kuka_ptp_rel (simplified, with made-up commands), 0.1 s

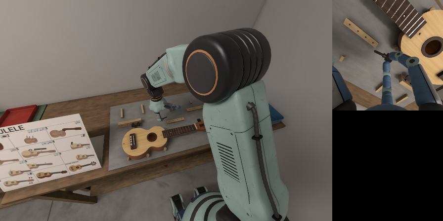R joints -16 25 98 -8 55 -79, 454 111 108, -8 -11 -99, -18 98 -9, 81, tips 0 -118 122, 12 4 148, -14 5 148. Torso joints 263. Base. Camera 47 190 667, 62 -16 -77, -26 -97 0

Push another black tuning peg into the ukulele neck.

PTP_REL {A1 3.30, A2 -0.98, A3 1.59, A4 0.71, A5 -1.06, A6 6.25}
GRIP(66.4)
